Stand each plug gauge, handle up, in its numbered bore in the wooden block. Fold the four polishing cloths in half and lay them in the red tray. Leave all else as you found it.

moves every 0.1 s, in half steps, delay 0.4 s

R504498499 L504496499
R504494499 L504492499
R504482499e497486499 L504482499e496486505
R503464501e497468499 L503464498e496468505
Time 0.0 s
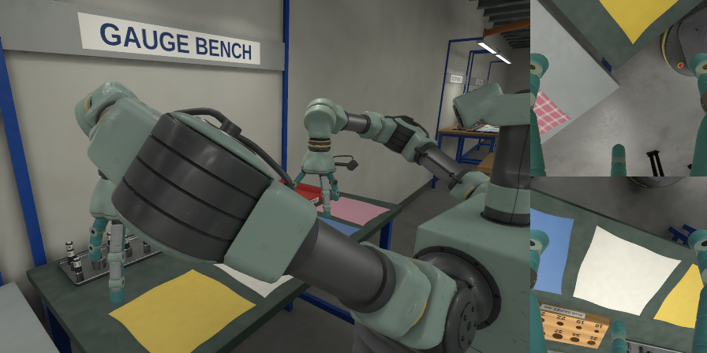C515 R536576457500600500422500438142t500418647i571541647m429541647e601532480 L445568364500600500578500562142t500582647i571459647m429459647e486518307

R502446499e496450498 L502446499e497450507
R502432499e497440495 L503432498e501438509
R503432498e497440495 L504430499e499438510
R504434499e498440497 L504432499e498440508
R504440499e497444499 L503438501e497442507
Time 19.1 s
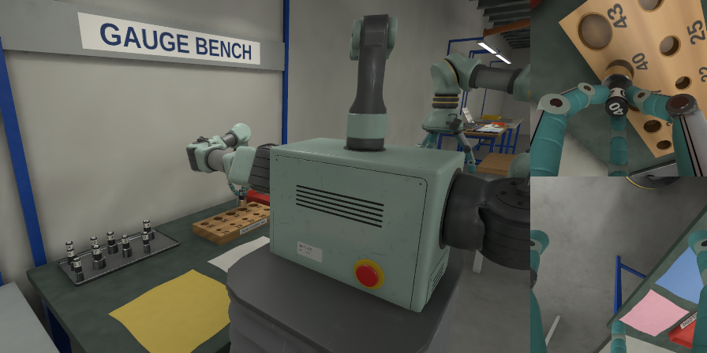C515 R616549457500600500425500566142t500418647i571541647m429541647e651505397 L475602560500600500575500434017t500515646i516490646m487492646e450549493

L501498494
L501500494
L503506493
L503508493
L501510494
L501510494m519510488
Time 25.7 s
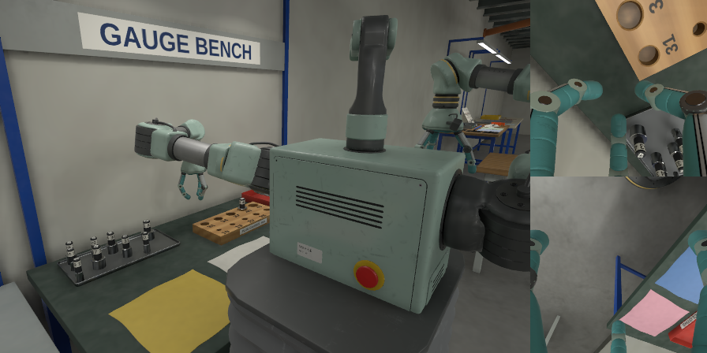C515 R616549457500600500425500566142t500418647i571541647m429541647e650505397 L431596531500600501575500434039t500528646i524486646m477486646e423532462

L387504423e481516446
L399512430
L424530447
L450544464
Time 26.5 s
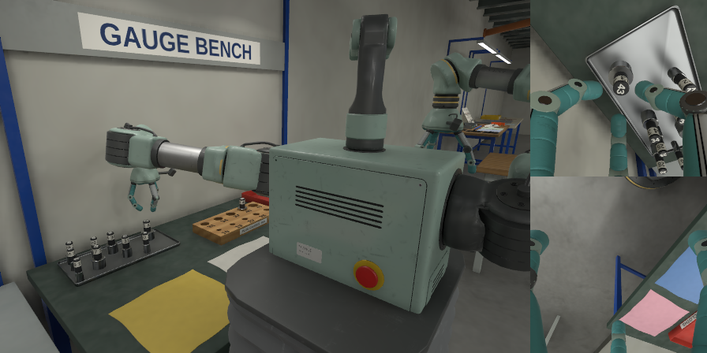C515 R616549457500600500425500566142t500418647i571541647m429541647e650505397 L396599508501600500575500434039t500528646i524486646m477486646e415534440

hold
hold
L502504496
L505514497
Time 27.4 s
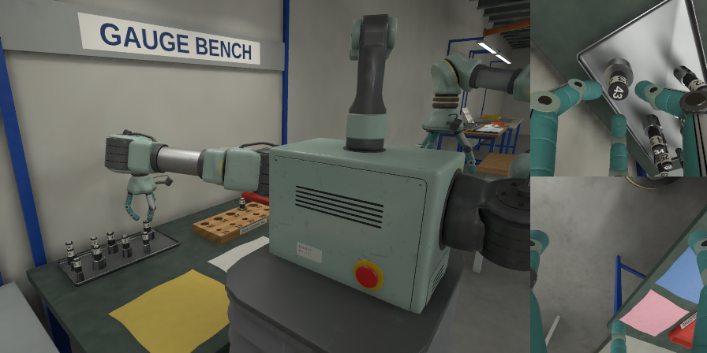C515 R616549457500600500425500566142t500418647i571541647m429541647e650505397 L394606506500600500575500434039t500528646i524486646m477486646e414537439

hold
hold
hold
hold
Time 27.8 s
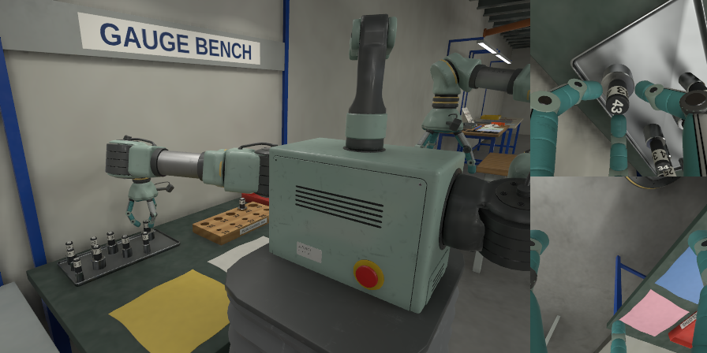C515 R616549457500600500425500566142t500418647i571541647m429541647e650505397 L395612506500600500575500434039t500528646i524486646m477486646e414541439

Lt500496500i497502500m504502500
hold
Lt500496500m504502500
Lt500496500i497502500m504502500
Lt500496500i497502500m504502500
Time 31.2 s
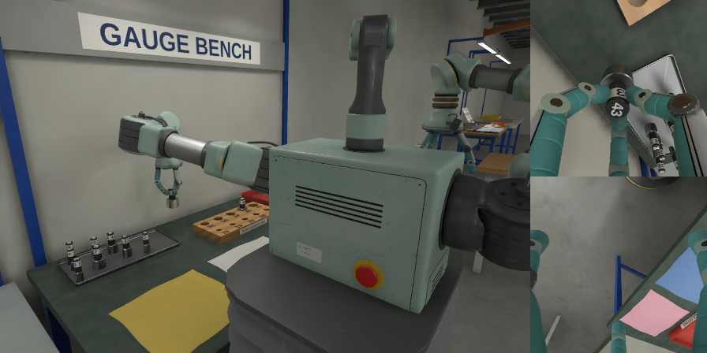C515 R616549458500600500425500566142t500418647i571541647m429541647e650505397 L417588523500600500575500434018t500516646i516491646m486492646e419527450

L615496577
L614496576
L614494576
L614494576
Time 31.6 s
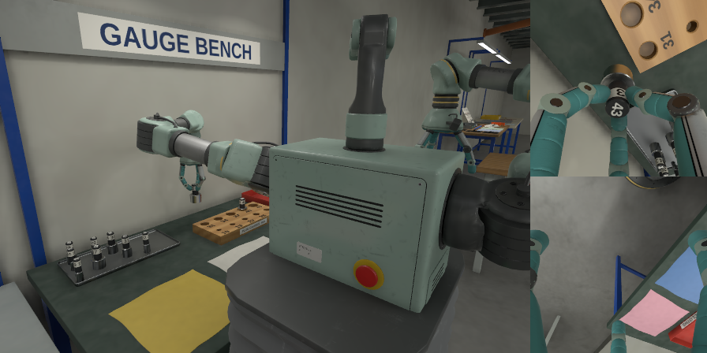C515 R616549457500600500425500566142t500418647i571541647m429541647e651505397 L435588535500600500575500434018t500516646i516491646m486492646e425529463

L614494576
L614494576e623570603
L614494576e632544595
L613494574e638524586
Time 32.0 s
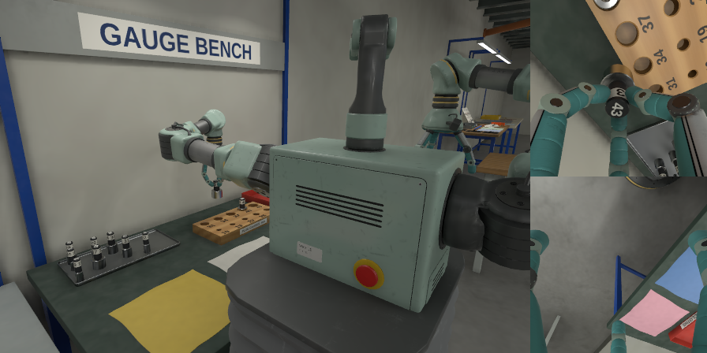C515 R616549457500600500425500566142t500418647i571541647m429541647e651505397 L451588547500600500575500434018t500516646i516491646m486492646e434537478

L604496568
L590506556501502502500
L561524539
L536542519
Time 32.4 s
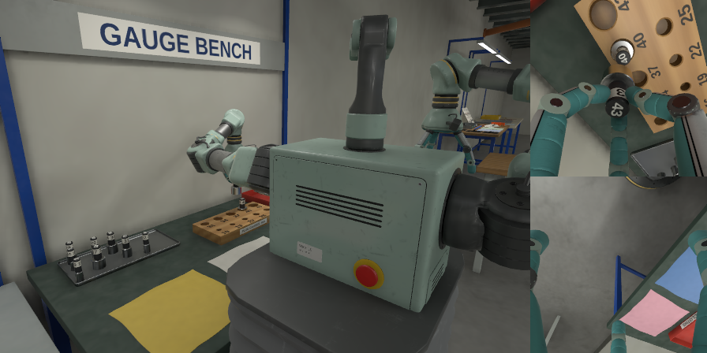C515 R616549458500600500425500566142t500418647i571541647m429541647e651505397 L472588561501600500575499434018t500516646i516491646m486492646e452549494

L515556505
L503560498
L499550496
L501536494
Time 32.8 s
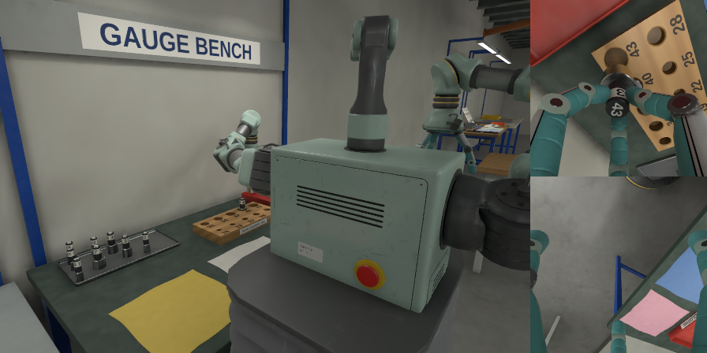C515 R616549457500600500425500566142t500418647i571541647m429541647e650505397 L486591571500600499575500433018t500516646i516491646m486492646e471551504

hold
L501504494
hold
hold
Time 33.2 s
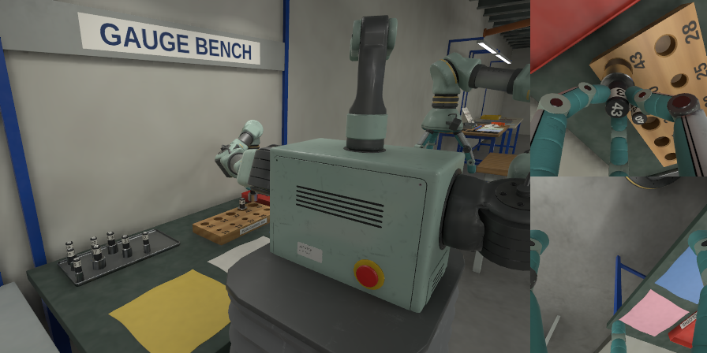C515 R616549457500600500425500566142t500418647i571541647m429541647e650505397 L486601572500600500574500433018t500516646i516491646m486492646e472556504

Lm522510487
hold
hold
hold
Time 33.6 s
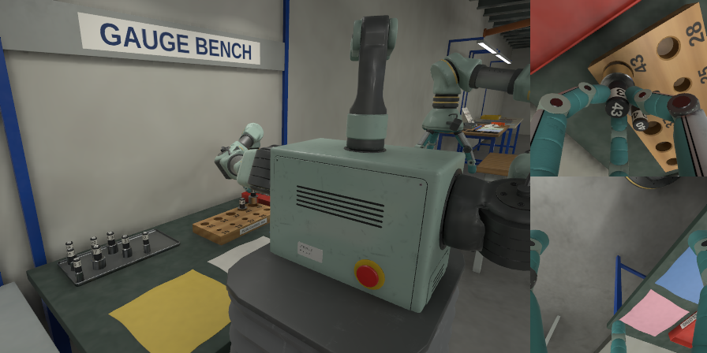C515 R616549457500600500425500566142t500418647i571541647m429541647e650505397 L487603572500600500574500433018t500516646i516491646m486492646e471557504

L502492492
hold
hold
hold
hold
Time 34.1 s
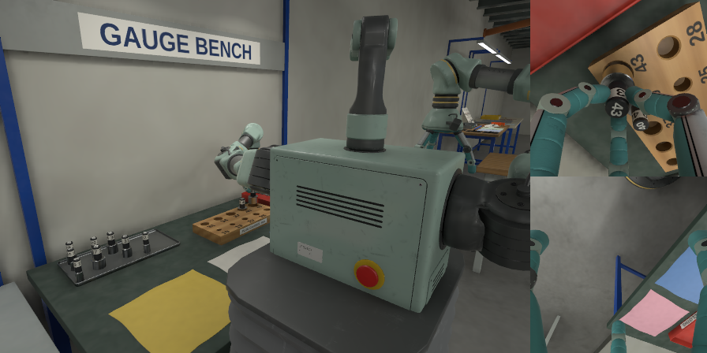C515 R616549457500600500425500566142t500418647i571541647m429541647e650505397 L487603572500600500575500433018t500516646i516491646m486492646e471557504

L499496496
L499500496
L499506496
L499508496
L498510494
L499510496
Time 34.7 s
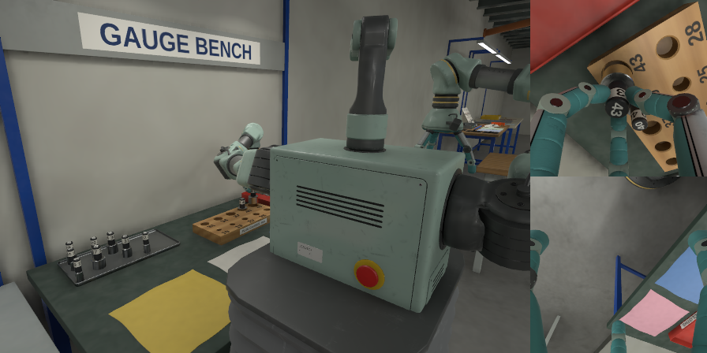C515 R616549457500600500425500566142t500418647i571541647m429541647e650505397 L487602572500600500574500433018t500516646i516491646m486492646e471557504

L499512496
L499512496
L501512494
L501510494
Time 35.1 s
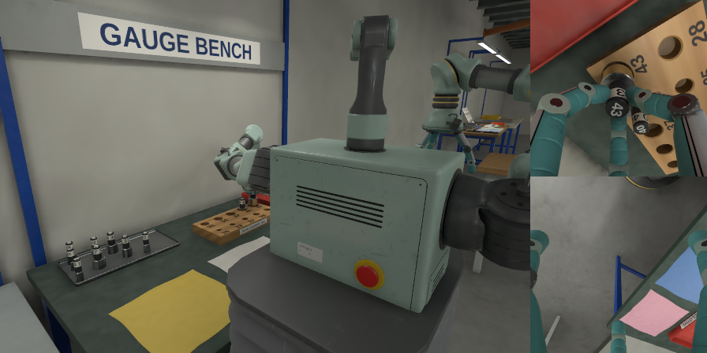C515 R616549457500600500425500566142t500418647i571541647m429541647e650505397 L486605572500600500574500433018t500516646i516491646m486492646e471558504

L501510494
L501510494
L501510494
L499506496
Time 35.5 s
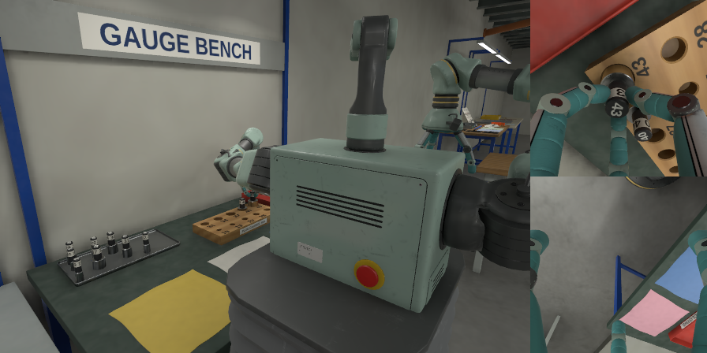C515 R616549457500600500425500566142t500418647i571541647m429541647e650505397 L486607572500600500574500433018t500516646i516491646m486492646e471560503

L499502496
hold
hold
hold
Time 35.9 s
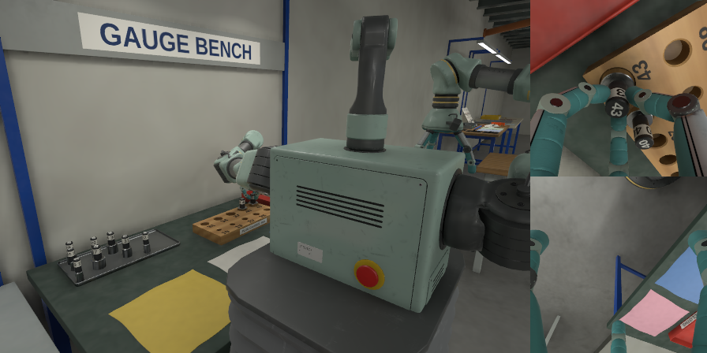C515 R616549457500600500425500566142t500418647i571541647m429541647e650505397 L486610572500600500574500433018t500516646i516491646m486492646e471561503

L499498496t500489494i484508491m516508491
Lt500496499i494503498m506503498
Lt500501500i501500500m499500500
Lt500502500i502499500m498499500
Lt500503500i502498500m497498500
Lt500504500i503498500m497498500
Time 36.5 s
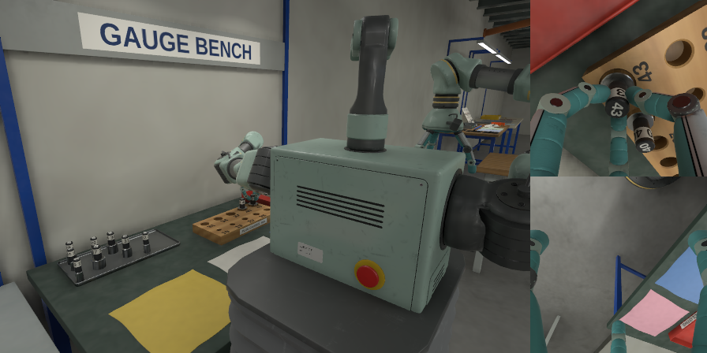C515 R616549457500600500425500566142t500418647i571541647m429541647e650505397 L486611572500600500574500433019t500517646i517491646m485492646e471561503

Lt500508500i507496500m493495500
Li505497500
Lm495497500
hold
hold
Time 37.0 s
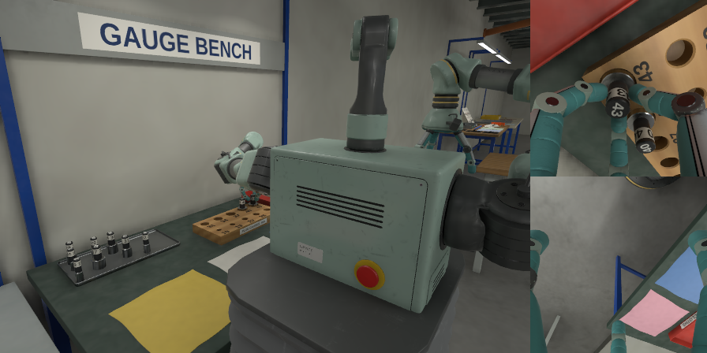C515 R616549457500600500425500566142t500418647i571541647m429541647e650505397 L486611572500600500575500433025t500520646i519489646m483490646e471561503

hold
L501488494t500499500i498501499m502501499
L501476494t500494498i491505497m509505497
L501454494t500499499i497501499m503502499
L497434492t500493498i491505497m509505497
L483420478t500501501i500500501m500500501
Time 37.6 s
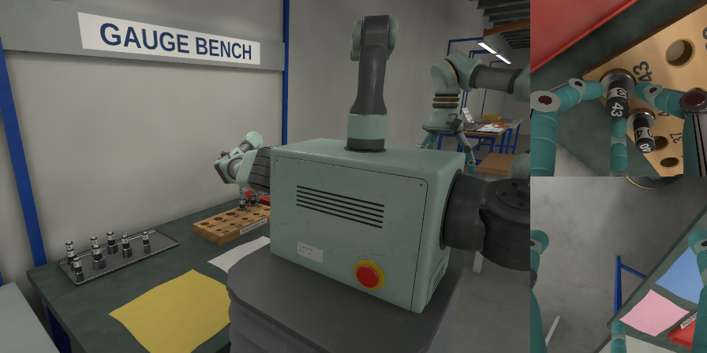C515 R616549457500600500425500566142t500418647i571541647m429541647e650505397 L486611572500600500574500433038t500527646i524487646m476486646e471561503

L465418461500502500500t500495499i494504498m506504498
L440438434500504500500t500504502i505497503m494497503
L418464412500508500500
L405484395499508498500m494496502
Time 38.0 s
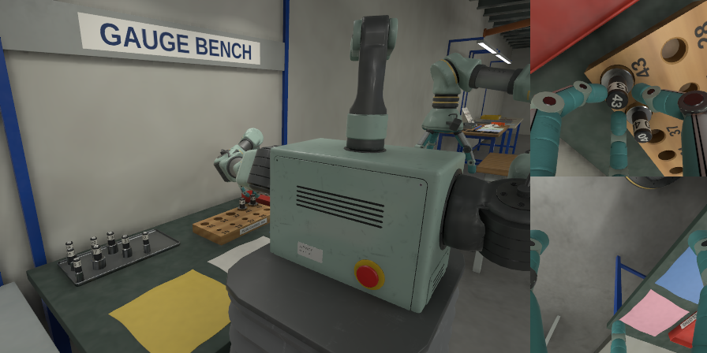C515 R616549457500600500425500566142t500418647i571541647m429541647e650505397 L486608572500600500574500433029t500524645i519489645m482489645e471559503

L400492388499510498500i503498501
L402494387499510498500
L403496389499510498500
L404496391499508498500
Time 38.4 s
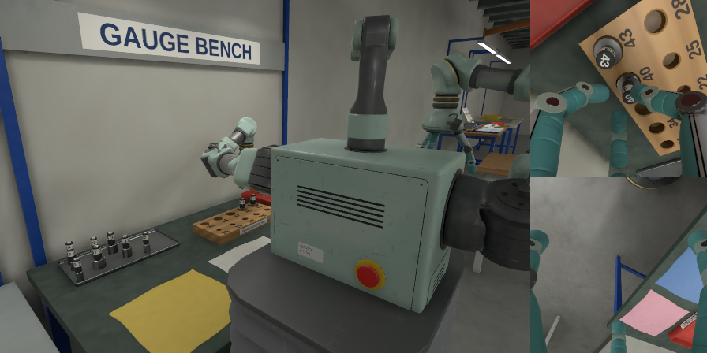C515 R616549457500600500425500566142t500418647i571541647m429541647e650505397 L479596564500600501573501432029t500524646i519489646m481489646e458554498

L402496392499508498500
L400496391500508500500
L398496392500508500500e452436395
L397498391500508500500e455456395
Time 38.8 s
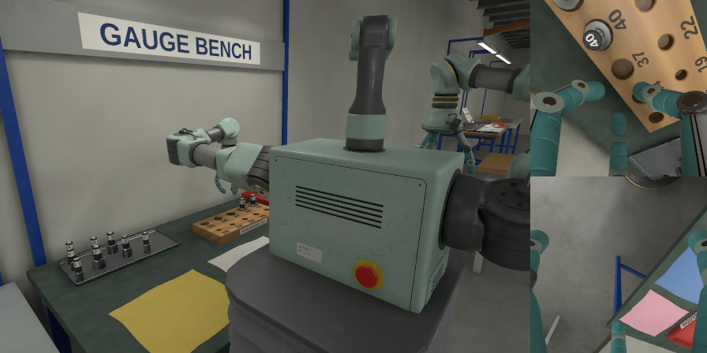C515 R616549457500600500425500566142t500418647i571541647m429541647e650505397 L463596547500600501569501428034t500525647i521488647m479487646e436539481

L400498391499508498500e460470395
L400498391499510498500e464478394
L401498390499510498500e470484396
L400498391498510501500e472492396
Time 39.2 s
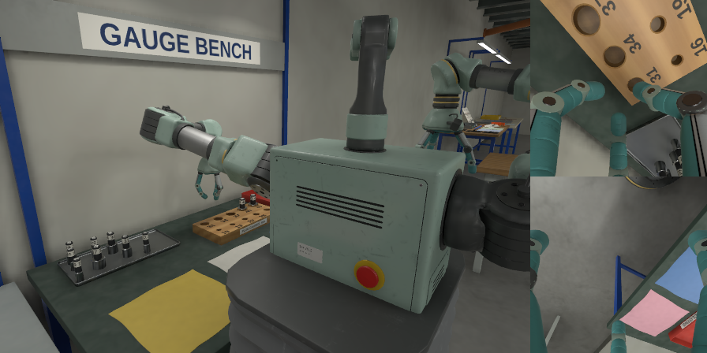C515 R616549457500600500425500566142t500418647i571541647m429541647e650505397 L449595532500600501566501425034t500525647i522487647m479487646e426522463

L400498391498508501500e477496396
L400498391498508501500e480506396
L402498392500508500500e483512398
L407502398500508500500e487518408
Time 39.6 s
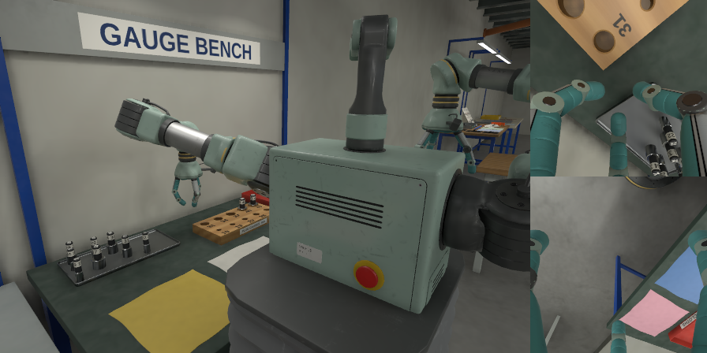C515 R616549457500600500425500566142t500418647i571541647m429541647e650505397 L431596513501600501562500422034t500525647i522487647m479487646e420518445

L415510407500508500500e490522420
L437528429e491530443
L458546451e490542466
L479548475e491538487
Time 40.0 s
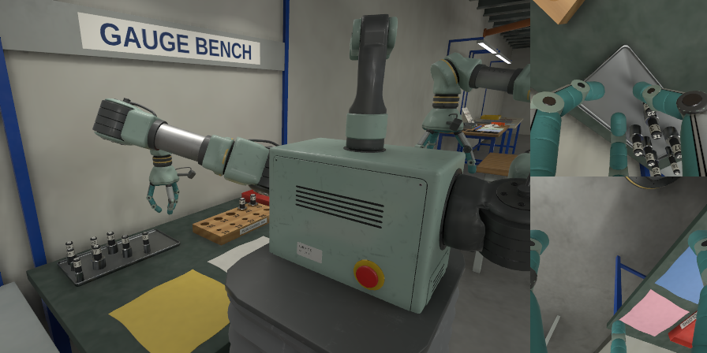C515 R616549457500600500425500566142t500418647i571541647m429541647e650505398 L415596496500600500558500419034t500525647i522487647m479487646e416518428

L490538488
L497520495
hold
L501500497
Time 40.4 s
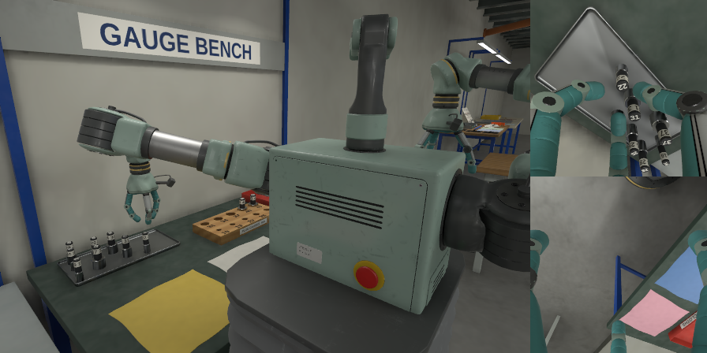C515 R616549457500600500425500566142t500418647i571541647m429541647e650505398 L403600483501600500555500417034t500525647i522487647m479487646e414522416

hold
hold
hold
hold
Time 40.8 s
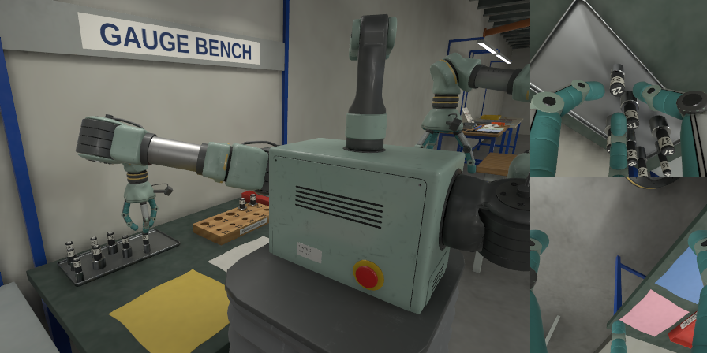C515 R616549457500600500425500566142t500418647i571541647m429541647e650505398 L402605482501600500555500417034t500525647i522487647m479487646e414526415

hold
L500498500
hold
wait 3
L502506496
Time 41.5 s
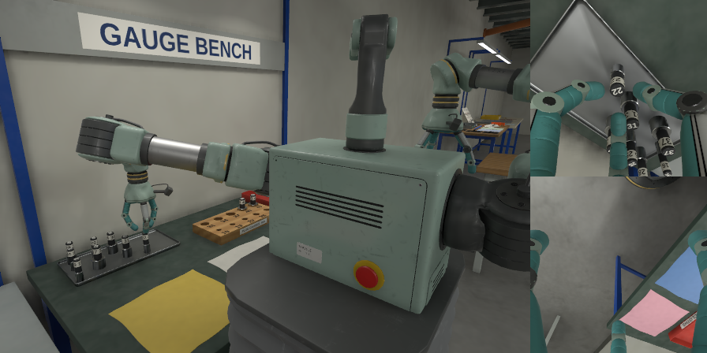C515 R616549457500600500425500566142t500418647i571541647m429541647e650505398 L402605482500600500555500417034t500525647i522487647m479487646e414526416

L503514498
L503528498
L503534498
L503534498
L501528497
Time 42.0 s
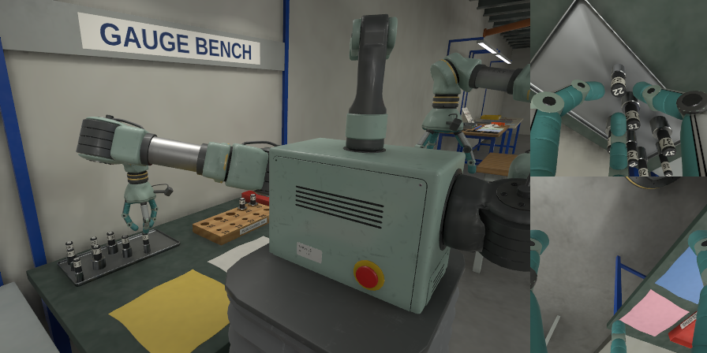C515 R616549457500600500425500566142t500418647i571541647m429541647e650505398 L402606483500600500555500417034t500525647i522487647m479487646e414526416

L501518497
hold
hold
hold
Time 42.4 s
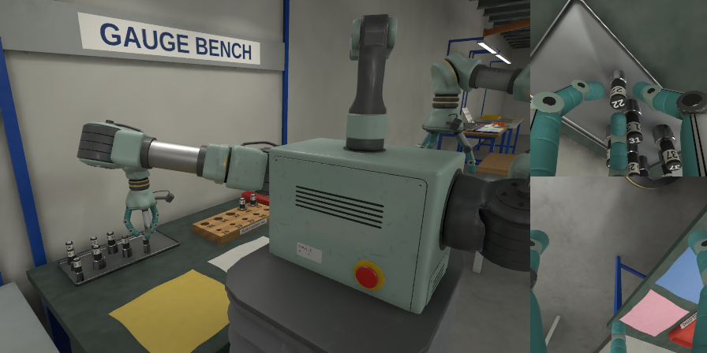C515 R616549457500600500425500566142t500418647i571541647m429541647e650505398 L402611483500600500555500417034t500525647i522487647m479487646e413529417

hold
Lt500495500i495503500m504502500
hold
Lt500495500i495503500m504502500
Lt500495500i495503500m504503500
Lt500495500i495503500m504503500
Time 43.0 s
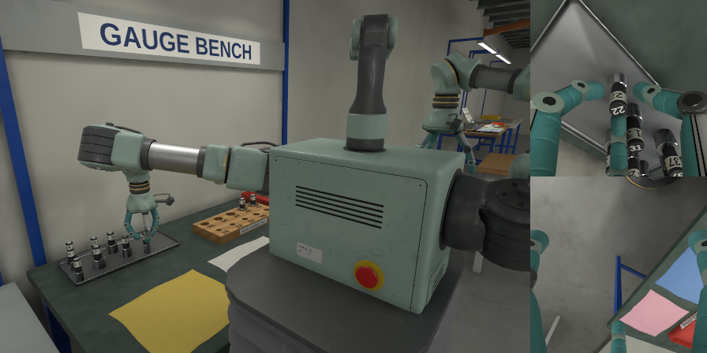C515 R616549457500600500425500566142t500418647i571541647m429541647e650505398 L402613483500600500555500417034t500525647i522487647m479487646e413530417

Lt500495500i495503500m504503500
Lt500495500i495503500m504502500
Lt500495500i499501499m504502500
Lt500497498i494503497m504502498
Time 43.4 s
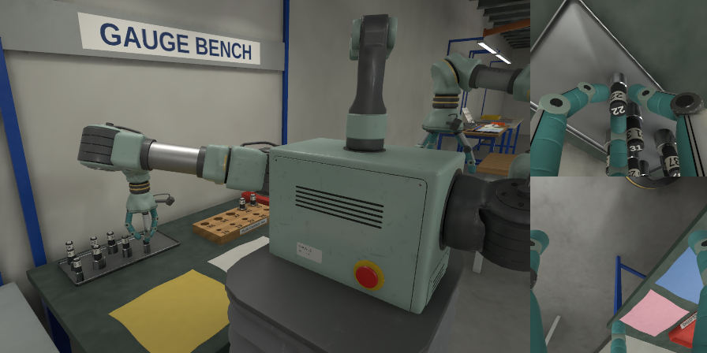C515 R616549457500600500425500566142t500418647i571541647m429541647e650505398 L402613483500600500555500417023t500519647i516491647m483490647e413530417

Lt500493496i488507493m510506494
Lt500490494i484510490m514509491
Lt500492496i487507493m511506494
Lt500492496i488507493
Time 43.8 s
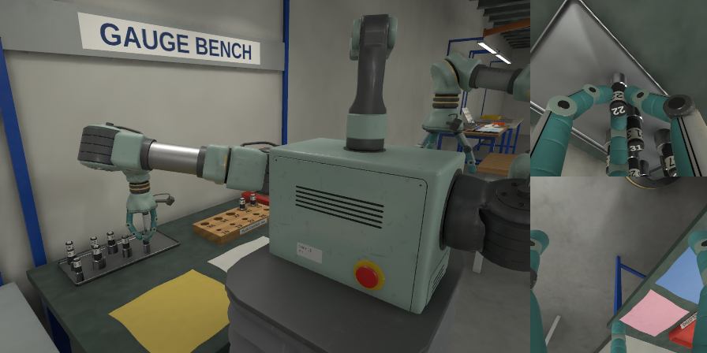C515 R616549457500600500425500566142t500418647i571541647m429541647e650505398 L402613483500600500555500417015t500515647i513492648m486492647e413530417

hold
hold
L501488497
L501476497
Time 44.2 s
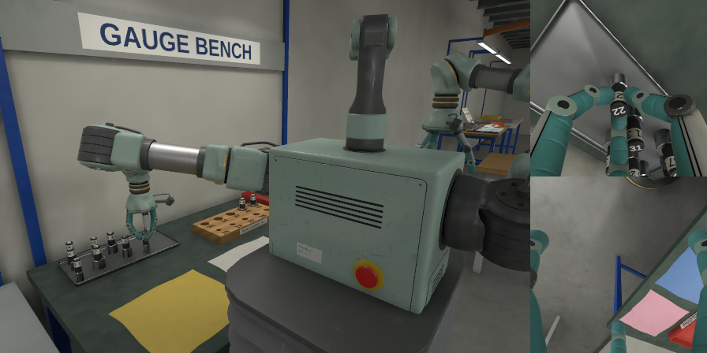C515 R616549457500600500425500566142t500418647i571541647m429541647e650505398 L402613483500600500555500417012t500514646i512493647m487493646e413530417

L501456497e503480498
L501436497e507466496
L508416502e509456499
L521410510t500490495i487508492m512507493
L551426531t500489494i485509491m514508492
L580452548t500488494i484510490m515508491
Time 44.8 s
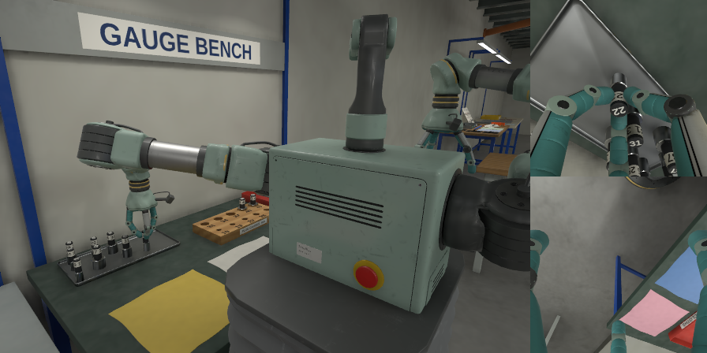C515 R616549457500600500425500566142t500418647i571541647m429541647e650505398 L402611483500600500555500417013t500514646i512493647m487493646e413529417

L602476564e511470567
L614490571e511482582
L616494574e512488588
L618496573e517490594
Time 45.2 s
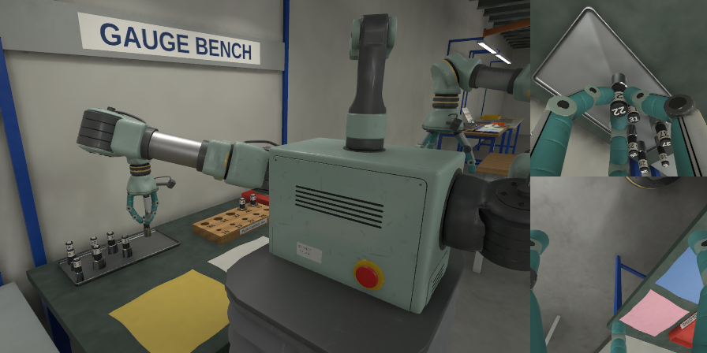C515 R616549457500600500425500566142t500418647i571541647m429541647e650505398 L405598484500600500555500417012t500514646i512493647m487493646e415521417

L618496573e520494599
L619496572e524500602
L618496573e526508605
L618496573e530516607
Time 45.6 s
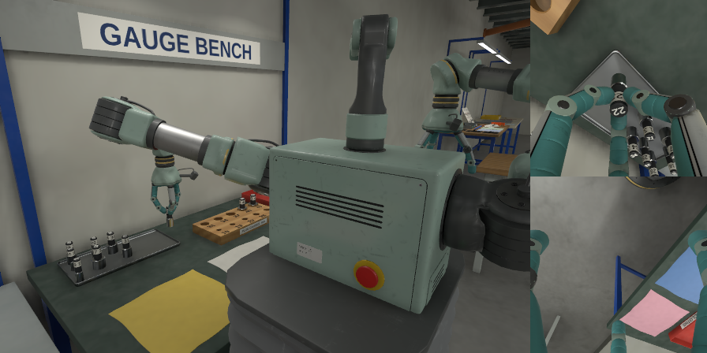C515 R616549457500600500425500566142t500418647i571541647m429541647e650505398 L422595496500600500555500417012t500514646i512493647m487493646e417516428

L618496573e533526608
L618496573
L618496573
L617498572
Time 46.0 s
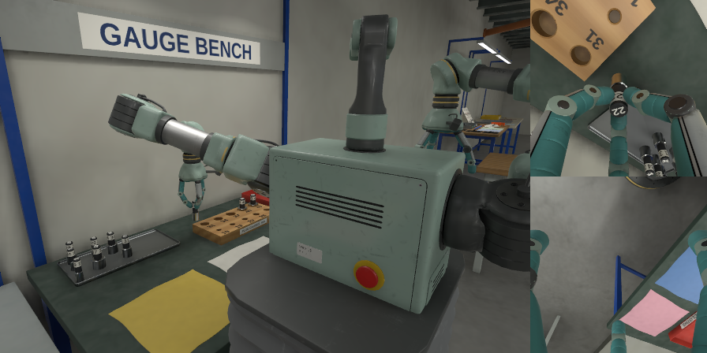C515 R616549457500600500425500566142t500418647i571541647m429541647e650505398 L441595508500600500555500417012t500514646i512493646m487493646e420515444

L609500567
L599506559
L577520548
L554532531
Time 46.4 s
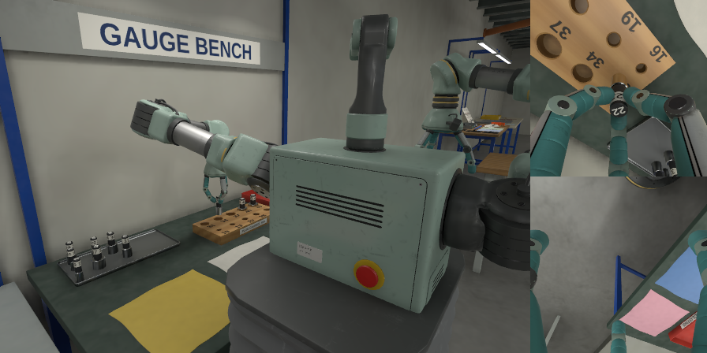C515 R616549457500600500425500566142t500418647i571541647m429541647e650505397 L457595519500600500555500417012t500514646i512493647m487493646e426519461

L530536516
L513530506
L504518499
hold
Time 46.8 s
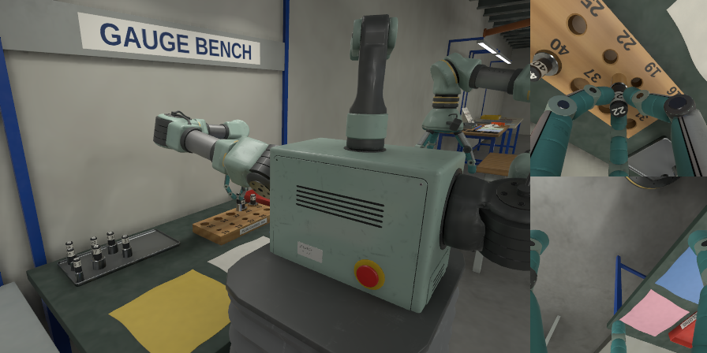C515 R616549457500600500425500566142t500418647i571541647m429541647e650505397 L476596531500600500555500417012t500514646i512493647m487493646e433529476

hold
hold
hold
L501500497
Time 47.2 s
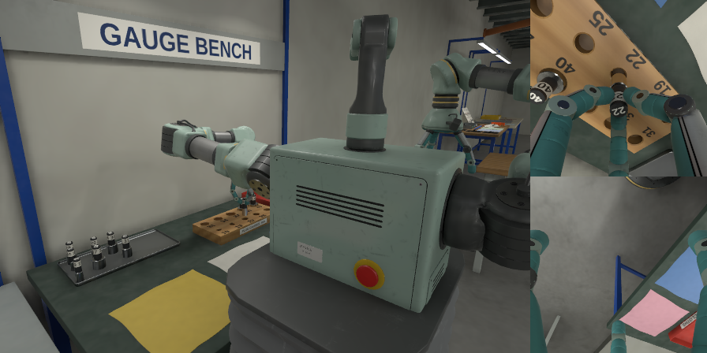C515 R616549457500600500425500566142t500418647i571541647m429541647e650505397 L480602534500600500555500417012t500514646i512493647m487493646e435535479

L499504498
L499508498
L499510498
L501512497
L499514496
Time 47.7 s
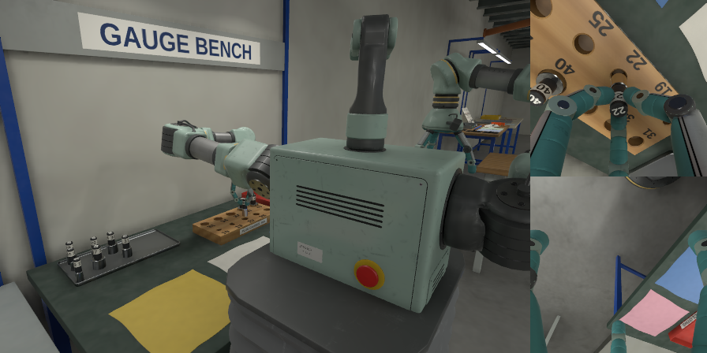C515 R616549457500600500425500566142t500418647i571541647m429541647e650505397 L480603534500600500555500417012t500514646i512493646m487493646e435535479

L499514496
L499514496
L501514497
L501514497
